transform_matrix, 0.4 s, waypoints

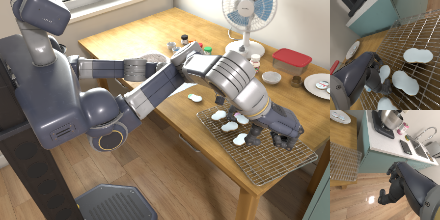R 349 -540 289, 0 0 -100, 82 -57 -1, 32, tips 15 15 108, 15 80 110, 6 43 74, -10 40 66, -21 39 59. L 601 -264 19, 4 -4 -100, -70 71 -5, 33, tips 15 -15 109, 15 -80 110, 6 -44 65, -10 -43 57, -22 -42 52. Camera -77 -774 778, 41 65 -64, 81 -59 -7
right matrix: 0.571 0.821 -0.005 0.349 0.821 -0.571 0.004 -0.540 0.000 -0.006 -1.000 0.289; gripper: 0.032; thumb: 0.015 0.015 0.108; index: 0.015 0.080 0.110; middle: 0.006 0.043 0.074; ring: -0.010 0.040 0.066; little: -0.021 0.039 0.059
left matrix: -0.714 -0.699 0.037 0.601 -0.700 0.713 -0.038 -0.264 0.000 -0.053 -0.999 0.019; gripper: 0.033; thumb: 0.015 -0.015 0.109; index: 0.015 -0.080 0.110; middle: 0.006 -0.044 0.065; ring: -0.010 -0.043 0.057; little: -0.022 -0.042 0.052

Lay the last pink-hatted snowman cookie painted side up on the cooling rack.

right matrix: 0.571 0.821 -0.005 0.349 0.821 -0.571 0.004 -0.540 0.000 -0.007 -1.000 0.290; thumb: 0.016 0.014 0.108; index: 0.015 0.080 0.109; little: -0.021 0.039 0.058
left matrix: -0.665 -0.745 0.049 0.599 -0.746 0.666 -0.017 -0.240 -0.020 -0.048 -0.999 0.060; gripper: 0.034; thumb: 0.015 -0.013 0.109; middle: 0.006 -0.044 0.071; ring: -0.010 -0.041 0.061; little: -0.022 -0.041 0.055
